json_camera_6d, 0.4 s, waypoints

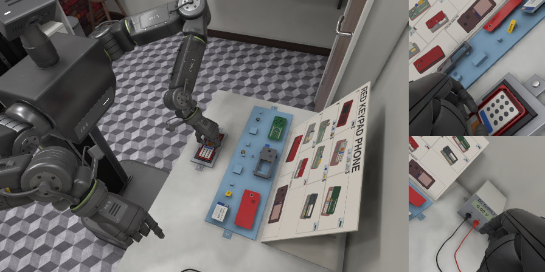R -131 181 535, 7 61 79, 93 25 -28, 61, tips 13 -11 103, 13 89 104, 5 37 63, -9 34 56, -18 33 50. L 14 33 912, 7 61 79, -91 -28 30, 9, tips 14 -24 91, 14 -55 91, 5 -36 63, -8 -34 56, -18 -33 50. Camera 760, -7 -61 -78
{"right": {"position": [-0.131, 0.181, 0.535], "rotation": [0.368, -0.749, 0.551, 0.927, 0.249, -0.280], "gripper": 0.061, "thumb": [0.013, -0.011, 0.103], "index": [0.013, 0.089, 0.104], "middle": [0.005, 0.037, 0.063], "ring": [-0.009, 0.034, 0.056], "little": [-0.018, 0.033, 0.050]}, "left": {"position": [0.014, 0.033, 0.912], "rotation": [-0.403, 0.740, -0.538, -0.912, -0.280, 0.299], "gripper": 0.009, "thumb": [0.014, -0.024, 0.091], "index": [0.014, -0.055, 0.091], "middle": [0.005, -0.036, 0.063], "ring": [-0.008, -0.034, 0.056], "little": [-0.018, -0.033, 0.050]}}

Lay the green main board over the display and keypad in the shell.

{"right": {"position": [-0.130, 0.180, 0.535], "rotation": [0.368, -0.749, 0.551, 0.927, 0.249, -0.280], "gripper": 0.061, "thumb": [0.013, -0.010, 0.103], "index": [0.012, 0.089, 0.104], "middle": [0.005, 0.036, 0.063], "ring": [-0.009, 0.034, 0.056], "little": [-0.017, 0.033, 0.050]}, "left": {"position": [0.161, -0.019, 0.917], "rotation": [-0.397, 0.741, -0.542, -0.915, -0.273, 0.297], "gripper": 0.032, "thumb": [0.012, -0.009, 0.092], "index": [0.012, -0.070, 0.092], "middle": [0.005, -0.037, 0.062], "ring": [-0.009, -0.034, 0.056], "little": [-0.018, -0.033, 0.051]}}
